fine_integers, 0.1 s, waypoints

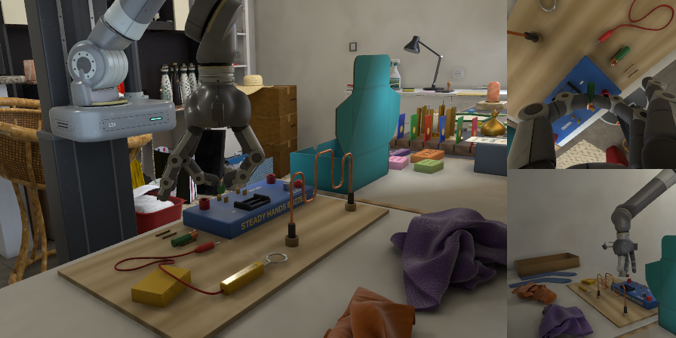R 603 -51 888, 0 -2 -100, -67 -74 2, 6, tips 0 -17 158, 30 96 176, 0 12 160, -30 94 176. Base. Camera 1173 -512 1098, -70 67 -25, 69 72 -3
60298,-5133,88750,29103,-11302,76,624,0,-1714,15802,3034,9602,17611,0,1241,15990,-3035,9435,17625,0,0,0

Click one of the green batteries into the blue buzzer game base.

61359,-2783,88264,25580,-17957,100,0,0,-1153,15484,3034,9567,17628,0,327,15487,-3034,9426,17627,-36,0,1
